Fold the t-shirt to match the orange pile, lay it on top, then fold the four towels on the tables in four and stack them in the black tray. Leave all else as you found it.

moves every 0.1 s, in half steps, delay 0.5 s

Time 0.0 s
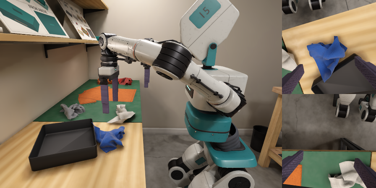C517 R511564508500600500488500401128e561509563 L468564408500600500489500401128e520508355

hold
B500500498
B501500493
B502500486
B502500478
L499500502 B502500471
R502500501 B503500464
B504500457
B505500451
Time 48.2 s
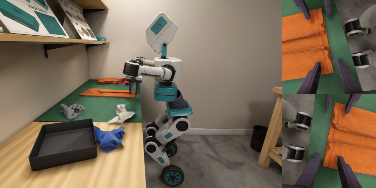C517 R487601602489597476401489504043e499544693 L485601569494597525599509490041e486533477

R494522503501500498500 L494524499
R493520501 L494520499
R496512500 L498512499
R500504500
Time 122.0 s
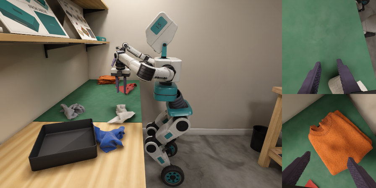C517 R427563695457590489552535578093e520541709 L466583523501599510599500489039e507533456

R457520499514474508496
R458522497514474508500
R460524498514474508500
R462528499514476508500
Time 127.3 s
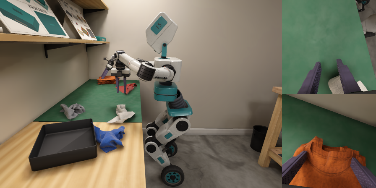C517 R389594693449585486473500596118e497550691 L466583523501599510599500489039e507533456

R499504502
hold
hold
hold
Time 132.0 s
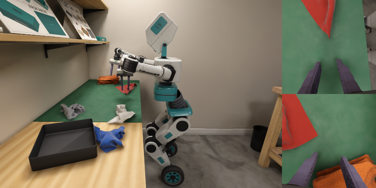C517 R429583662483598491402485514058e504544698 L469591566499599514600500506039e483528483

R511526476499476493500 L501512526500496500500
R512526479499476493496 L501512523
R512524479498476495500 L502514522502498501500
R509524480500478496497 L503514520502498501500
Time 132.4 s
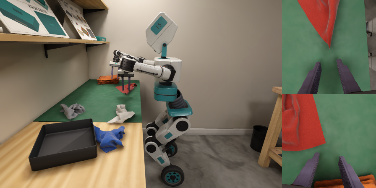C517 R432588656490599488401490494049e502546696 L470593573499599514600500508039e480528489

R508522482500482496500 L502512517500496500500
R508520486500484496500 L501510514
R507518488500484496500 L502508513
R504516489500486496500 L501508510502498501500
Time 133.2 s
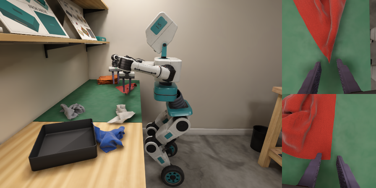C517 R437599646505599487409499458038e497550691 L471599583498599514599500513039e476529499

R500500500
hold
hold
R498510503 L499512502500500500497
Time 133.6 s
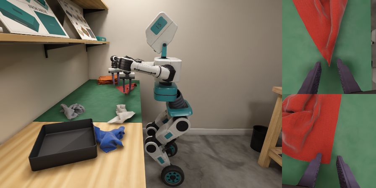C517 R438601644508599487412500452038e496551690 L471601585498599515599500514039e476529500

R497522505 L500526504
R496528507 L500532504
R496526507499502502500 L500528504
R498516503 L501518503
hold
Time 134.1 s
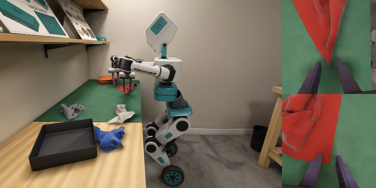C517 R438601644508599487412500452035e496551690 L471600585498599515599500514039e476529500

hold
hold
hold
hold
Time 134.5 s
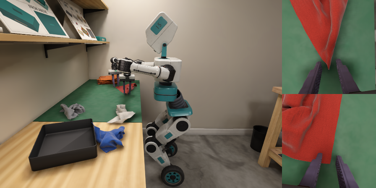C517 R437606645507599487412500452035e497553690 L471606585498599515599500514036e475532501

L500502500
R500502500 L500504500
R500504500 L499506502
R500504500 L501506503
R500504500 L502506501
R501504498 L502508501
R503504499500500500493 L500508500498500499492
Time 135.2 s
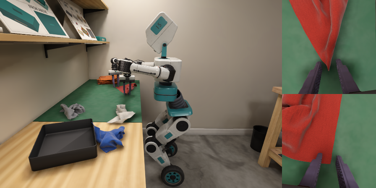C517 R437607646507599486412500453035e497554691 L471607586498599515599500514036e475532501

R505504503 L500506500
R507504504500500500486 L500506500500500500484
R509504505
R507504504500500500492 L500506500500500500484
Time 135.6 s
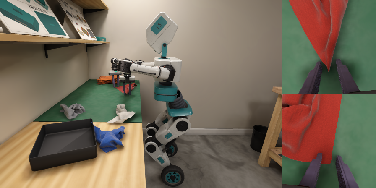C517 R437608646507599487412500453035e497554691 L471608586498599515599500514036e474533501

R509504505
R509506505499500497493 L499506502500500500493
R510506506499500497493 L497506501500500500493
R509506505
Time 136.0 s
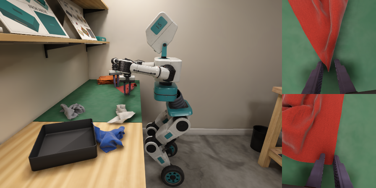C517 R438608646506599487412499453021e498554691 L471608586498599514599500514021e474533502

R505506503500500500495 L500506500
hold
hold
R501508503 L500508500
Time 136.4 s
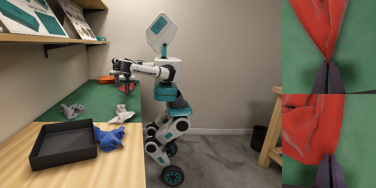C517 R440608647507599487412500453004e499554693 L471608586498599514599500514006e474533501

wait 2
R501502503 L500502500
R501498503501502498500 L500498500
R502492501501504498500 L498490499
R502484501500504500500 L498484499
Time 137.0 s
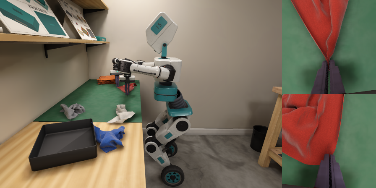C517 R441608647506599486412499453002e500554694 L471608586498599515599500514005e474533501

R503478499500504500500 L499480497500502500495
R503476499500504500500 L497476496
R504474497501504498500 L496472495
R505470498501506498500 L496470495
R505466498500506500500 L497468494
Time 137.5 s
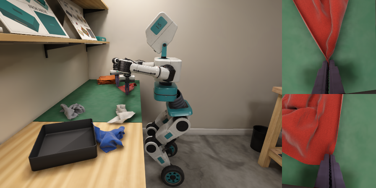C517 R441607647507599486411500454002e500554694 L471607586498599515599500514004e474533501

R505462498500506500500 L498462492500502500500
R506460497501506498500e499472502 L496458491
R508458493501506498500e501462503 L496456491e504492497
R510452494500508500500e504458505 L494452490500502500500e509476491
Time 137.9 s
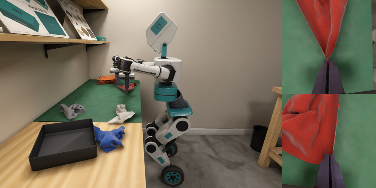C517 R442601647507599487410500457002e500552694 L470601585498599515599500513002e475530500

R513446493500510500500e505458503 L494448485500504500500
R518438489500512500500e504456500 L493438480500506500500
R519432486500514500500e507450499 L490432476498506499500
R522426480500516500500e509440496 L488426473498506499500
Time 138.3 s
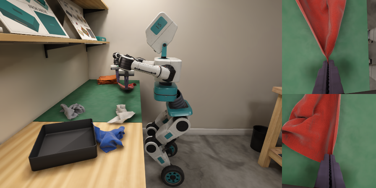C517 R443594646506599486408501461002e500548694 L469594584498599515599500512002e476527499

R526422478501516498500e509438491 L490424469500506500500
R527422476501514498500e512438491 L489422466500506500500
R527424476498514499500e514444492 L487424465500506500500
R524430477498514499500e516444488 L488430468500506500500
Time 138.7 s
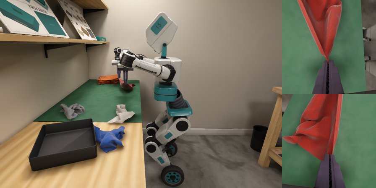C517 R446580644505599486405500469002e501538694 L468580580499599515600500509002e479522496

R523436476500514500500e513448485 L490436469498506499500
R521440475500512500500e514448483 L492442470498506499500
R518446476500512500500e512454482 L491446472500506500500
R515448477500512500500e506464481 L491450472e517476494
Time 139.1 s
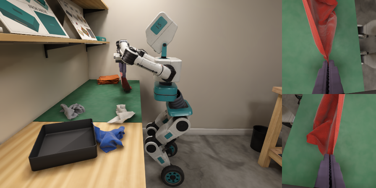C517 R452563639504599486402501480002e503525693 L465563573499599515600500505002e482516493

R515452477500510500500e505470480 L490452474499504502500e524466495
R516456475500508500500e507466479 L491456475499506502500e525466496
R515458477500510500500e513462477 L493458476e524468498
R512462475500510500500e510466478 L493462476500504500500e523470499
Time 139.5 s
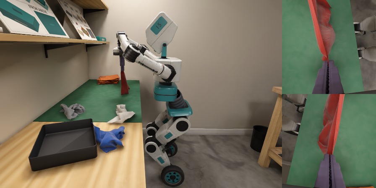C517 R457549634502599485400501490002e506513690 L463549566501599515600499500002e485512491

R511466476500508500500 L494466478e521472500
R509470480500508500500 L493470480500504500500e515480502
R509472480500506500500 L494472483e515482502
R508476482500506500500 L495478484e514482503
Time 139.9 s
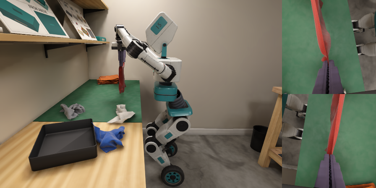C517 R460540629501599485400501497002e508506686 L461540561501599515600500497002e490506490

R508480486500506500500 L496480486499502502500e512486502
R505490491 L498490492e506492501
L499496497
R500500500
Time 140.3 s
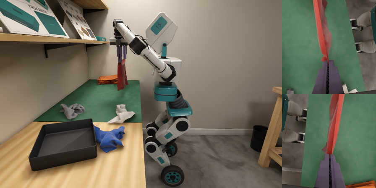C517 R462532624500599485400501504002e510500681 L460532556501599515600500494002e494500489

hold
hold
hold
hold
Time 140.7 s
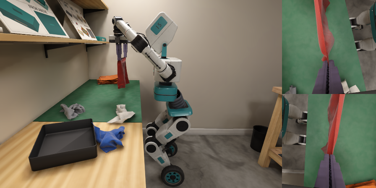C517 R464528621499599485400500507002e510497678 L459528553501599515600500493002e497497490

hold
hold
hold
hold
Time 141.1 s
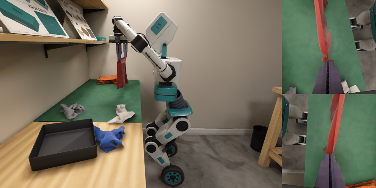C517 R464528621500599485400501507002e510497678 L459528553501599515600500493002e497497490

hold
hold
hold
hold
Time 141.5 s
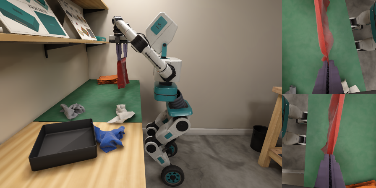C517 R464528621500599485400501507002e510497678 L459528553501599515600500493002e497497490

R500502500 L500502500
R499510502 L500510500
R497520501499500502500 L498520499
R497526501 L496526500
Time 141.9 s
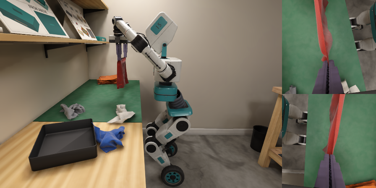C517 R464528621500599485400501507002e510497678 L459528553501599515600500493002e497497490

R496528500501500503500 L495528502501502503500
R493532501 L493532501
R490534501500500504500 L491534500501500503500
R486538501501500507500 L486536501502500505500
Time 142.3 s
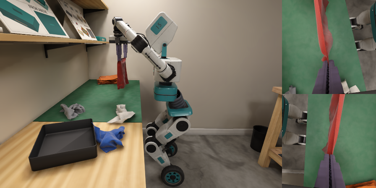C517 R464529621499599485400500507002e510498679 L459530553501599515600500493002e497498489

R481538501500500509500 L481536501500500509500
R472538500500500512500 L472538500500500512500
R461538504501500514500 L461540504502500513500
R451540505501502514500 L452540503501500514500e495512493
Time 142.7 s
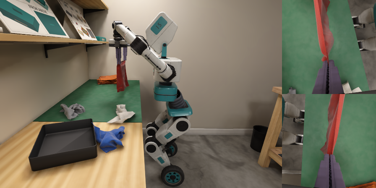C517 R462536621498599486400499507002e510500682 L458536553499599515600502493002e496500487

R447540505501502514500 L447542505501500514500e493512496
R445542504500500516500 L445540504500500516500
R445542504500500516500e494514506 L445542504502500517500
R445540504500500516500 L445542504502500517500
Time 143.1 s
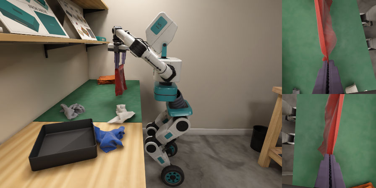C517 R457545622490598486401491507002e509504685 L452545554492599515599509493002e495504484

R446540502500500516500 L445542504503500515500
R445542504502500517500 L445542504501500514500
R447540505502500517500 L448540503500500516500
R448538503500500516500 L450536504502500517500
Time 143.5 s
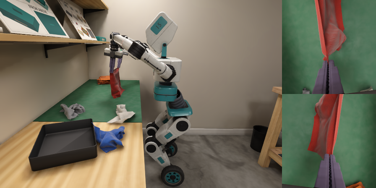C517 R446554623479597486402480507002e507508686 L441554555482597516598519493002e493507483

R450536504501500514500 L450536504503500515500
R451534505500500512500 L452534503502500513500
R457530503501500510500 L455532502500500512500
R461528504500500509500 L460528503e490508510
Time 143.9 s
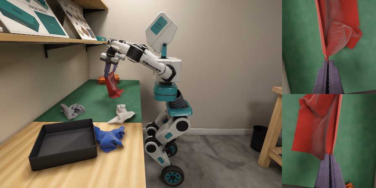C517 R434563623468594487405469507002e505511687 L429563555471594517595530493002e490512483

R462526502501500507500 L464526503499500506500
R467522502500500504500 L469522503502500505500
R471518502500500504500 L472520500502500505500
R476516502500500504500 L475516500500500504500
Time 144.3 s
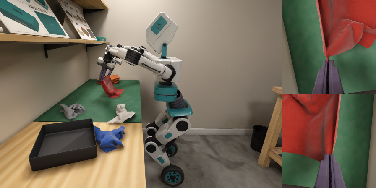C517 R423571624459591488409460506002e502516687 L418571556462591518591540493002e488516483

R480514503e495500493 L480514503
R488508500501500503500 L487508502501500503500
hold
hold
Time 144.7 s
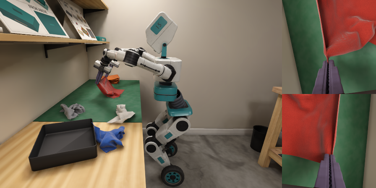C517 R416576625456589488410456506002e499519685 L412576557458589518590543493002e485519485

hold
hold
hold
hold
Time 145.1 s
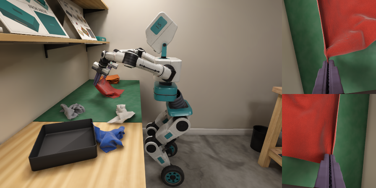C517 R412579625454588488411454506002e498520684 L407579557456588518589545493002e484520486

R517478498500500496500 L519476499498500495500
R536456497499500490500 L536454497499500490500
R548444497500500488500 L546444496500500488500
R550448496500500488500 L549448495498500487500
R550448496499500486500 L550446496498500487500
R552448497499502486500 L552444497498498487500
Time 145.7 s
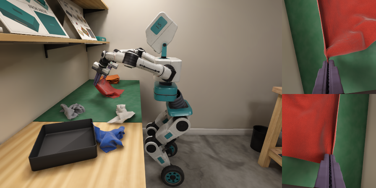C517 R412578625454588488411454506002e498520684 L407579557456588519589546493002e484521486

R553446495500500488500 L552446497498498487500
R555446496500500488500 L555446496498500487500e517470503
R558440496499500486500 L557440497501500487500e519468504
R558434496499500486500 L559434497499500486500
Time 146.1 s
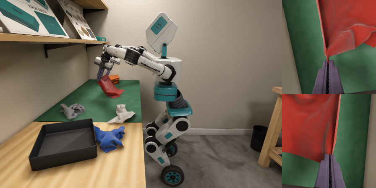C517 R419569624459591488409460506002e501515685 L415570557462591518592540493002e487516485

R560430495499500486500 L562430496499500486500
R565430495500500484500 L564430497499500486500
R566436496502500485500e518466487 L565436495499500486500
R566446496501500487500e521470491 L567446494499500486500
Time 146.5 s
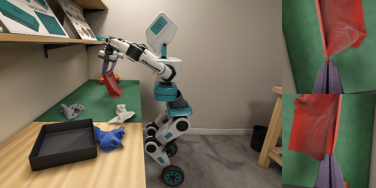C517 R433556623469594487405470507002e504510685 L428556556471594517595530493002e490510485

R567464494499500486500e519480499 L569464495499500486500
R570480493499500486500 L571480496498500487500
R578492496500500488500 L578492496498500487500
R585498495499500490500 L585498495500500488500e524494477
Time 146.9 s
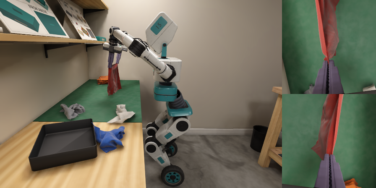C517 R446541622479597486402480507002e507504683 L441541555481597516598520494002e494503486

R584500494499500490500 L584500494500500488500e524496477
R574502495500500488500 L572500494500500488500e518498480
R545506498499500490500 L546506496500500491500
R520514497499500493500 L520514497499500493500
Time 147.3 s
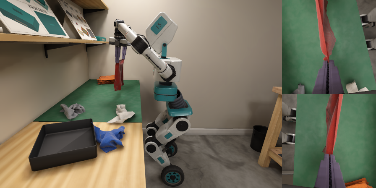C517 R461532621489598486401490507002e512499683 L456532554490598515599511493002e498499486

R505530498 L504530500
R500540500 L499540502
R490536501499500502500 L490536501501500503500
R478528502499500506500 L478528502501500507500
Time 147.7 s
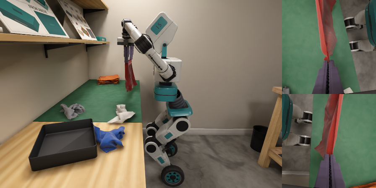C517 R479532620495599485400496507002e517498687 L474532553498599515600503494002e503498481

R460522503500500509500 L461522501501500507500
R444518505502500508500e490504494 L445518504502500508500
R431518505502500508500e484502488 L431518505501500510500e487506511
R425516504501500510500e480506487 L424516505500500509500e484504516
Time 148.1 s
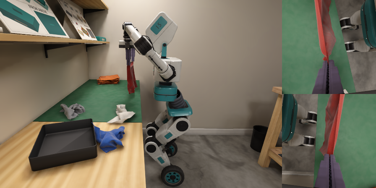C517 R481538620498599485400500507002e517501689 L477538552501599514600500493002e502500479

R421516506500500509500e477510487 L422516504500500509500e479506518
R421518506500500509500 L422518504501500510500e479510518
R426520505500500512500 L426522505500500512500
R434522504501500514500 L433524506501500514500
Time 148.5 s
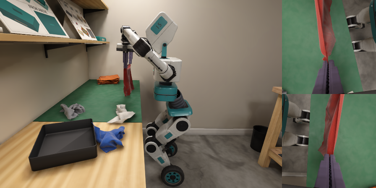C517 R475543620494599485400495507002e515503690 L470542553497599515600504493002e500503478

R437526506502500517500 L437526506501500514500
R438530504502502517500 L439528503502500517500
R438534504500500516500 L439532503501500519500
R441534503501500519500 L441534503501500519500
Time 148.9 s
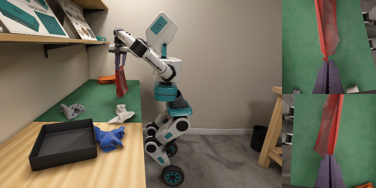C517 R456547622488598486401489507002e510505686 L452547554490598515599511493002e496504482

R442534504501500519500 L442536504502500517500
R442536504502500517500e492512502 L443536503502500517500e492514498
R445538504500500516500 L443536503502500517500e491512500
R448536503499500513500 L447536505501500514500
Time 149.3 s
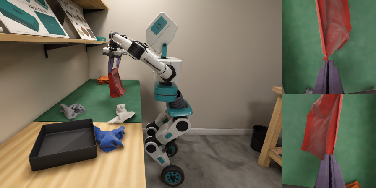C517 R442553623477596487403478507002e506508685 L437553555479597516597522493002e492508484

R450538504500500512500 L450538504501500510500
R452538503501500510500 L451538502501500510500
R452538503500500509500 L453540501501500510500
R455540502501500507500 L457540503501500507500
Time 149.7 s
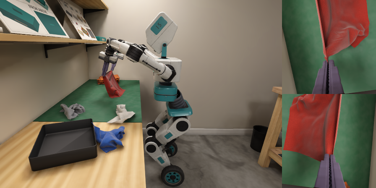C517 R429561624465593488406466507002e504512685 L425561556467593517594534494002e490512484

R457542503501502507500 L457542503501500507500
R461538504500500509500 L460538503500500509500
R476524502 L477524501
R493508501501500503500
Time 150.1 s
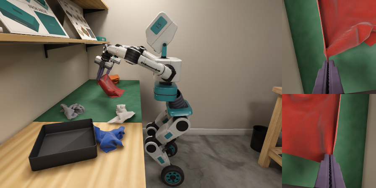C517 R418569624457590488410458506002e500516685 L413569556460590518591542494002e486516485

L500498500
hold
hold
hold
